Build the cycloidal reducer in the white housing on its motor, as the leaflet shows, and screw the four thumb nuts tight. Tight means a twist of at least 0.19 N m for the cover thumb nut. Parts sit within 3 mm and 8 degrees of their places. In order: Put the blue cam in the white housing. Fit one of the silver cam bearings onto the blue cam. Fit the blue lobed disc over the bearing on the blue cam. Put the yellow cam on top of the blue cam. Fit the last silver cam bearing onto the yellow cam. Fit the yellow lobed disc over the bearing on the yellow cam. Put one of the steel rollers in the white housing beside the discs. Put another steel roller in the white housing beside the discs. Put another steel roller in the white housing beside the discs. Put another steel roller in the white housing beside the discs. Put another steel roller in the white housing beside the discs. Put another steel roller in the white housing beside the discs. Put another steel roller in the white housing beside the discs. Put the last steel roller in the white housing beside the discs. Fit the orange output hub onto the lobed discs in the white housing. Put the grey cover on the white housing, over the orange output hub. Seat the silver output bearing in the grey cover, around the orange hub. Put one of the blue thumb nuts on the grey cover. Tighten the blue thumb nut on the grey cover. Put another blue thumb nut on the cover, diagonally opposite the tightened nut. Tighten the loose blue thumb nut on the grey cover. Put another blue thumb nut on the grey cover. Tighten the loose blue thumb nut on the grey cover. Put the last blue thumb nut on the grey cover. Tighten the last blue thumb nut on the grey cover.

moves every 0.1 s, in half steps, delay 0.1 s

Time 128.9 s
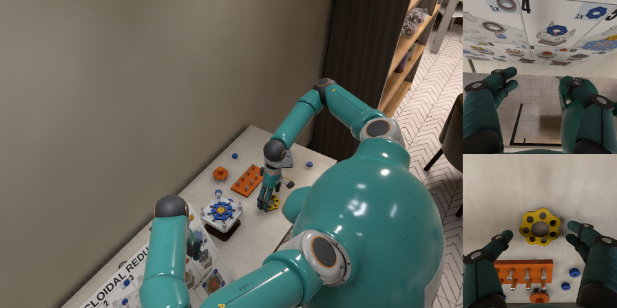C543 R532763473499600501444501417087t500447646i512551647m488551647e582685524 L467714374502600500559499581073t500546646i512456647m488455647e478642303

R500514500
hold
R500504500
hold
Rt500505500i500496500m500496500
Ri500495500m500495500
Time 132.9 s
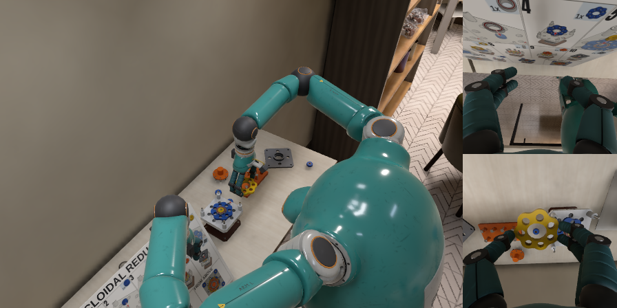C543 R503725456500600501442500419069t500451645i512537647m488537647e552665509 L467714374502600500559499581073t500546646i512456647m488455647e478642303

R421516458501502502500e440506442
R444544470e458520459
R471562485499502503500e479534480
R489560497e494534494
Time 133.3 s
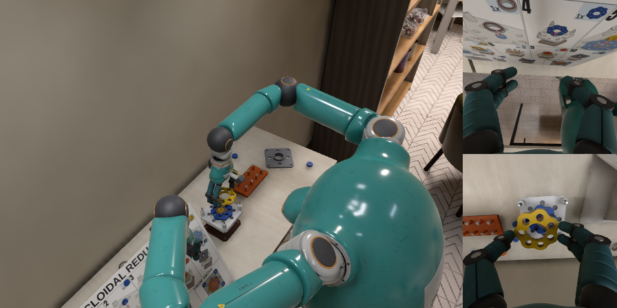C543 R488731448500600501441501420069t500451645i512537647m488537647e542669499 L467714374502600500559499581073t500546646i512456647m488455647e478642303

R497542499
R500524500
hold
hold
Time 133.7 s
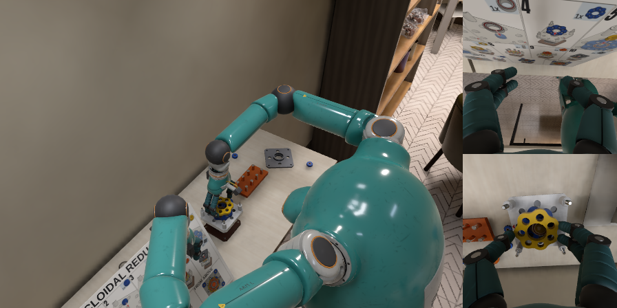C543 R487739448499600501440500420069t500451645i512537647m488537647e542673499 L467714374502600500559499581073t500546646i512456647m488455647e478642303

hold
hold
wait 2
R499502498500498500500
R495502496498496501500
